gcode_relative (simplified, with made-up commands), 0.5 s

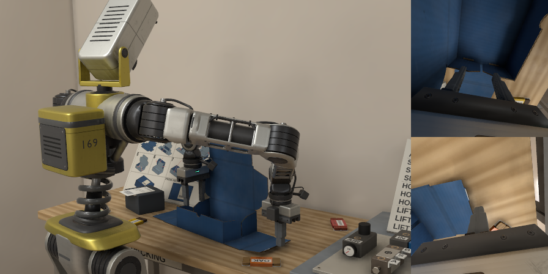R 437 -286 32, 0 0 -100, -4 -100 0, 0. L 455 113 78, 1 0 -100, -100 4 -1, 60. Base. Camera -778 -1269 617, 67 72 -17, 73 -69 -2

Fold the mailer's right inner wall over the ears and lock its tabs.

T1 G91 G1 X-0.1 Y10.7 Z-12.2
T2 G91 G1 X0.0 Y0.0 Z0.0 A0.0 B0.0 C0.0 S60.0
